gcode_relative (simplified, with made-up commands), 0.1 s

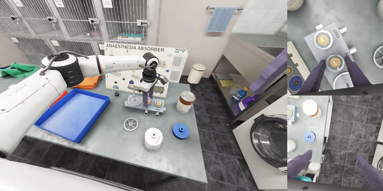R 404 -308 335, 0 0 -100, 0 -100 0, 128. L 541 71 54, 0 0 -100, -95 32 0, 57. Base. Camera 149 17 503, 69 15 -71, 21 -98 0

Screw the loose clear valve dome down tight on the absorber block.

T2 G91 G1 X0.0 Y0.0 Z0.0 A0.0 B-0.1 C11.9 S56.8
